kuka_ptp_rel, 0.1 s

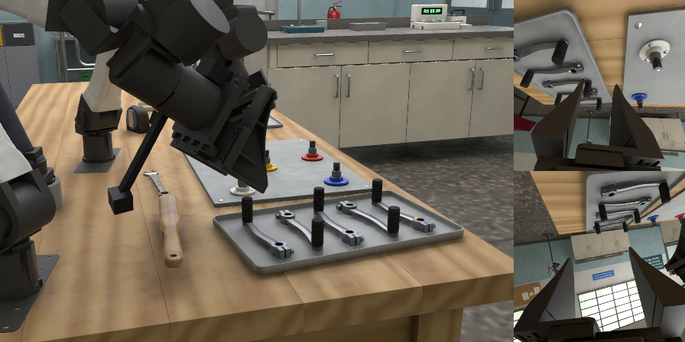R joints -22 -27 132 35 48 -37, 342 -314 142, 69 44 -57, -52 86 3, 75. L joints 54 35 65 62 109 43, 353 -64 96, 43 -5 -90, 15 99 1, 40. Camera 313 -986 349, 7 96 -29, 100 -8 -1

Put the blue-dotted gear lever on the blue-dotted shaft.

R: PTP_REL {A1 -0.07, A2 0.61, A3 -0.50, A4 -0.17, A5 1.50, A6 0.54}
L: PTP_REL {A1 1.02, A2 3.98, A3 -5.66, A4 1.04, A5 1.11, A6 0.33}
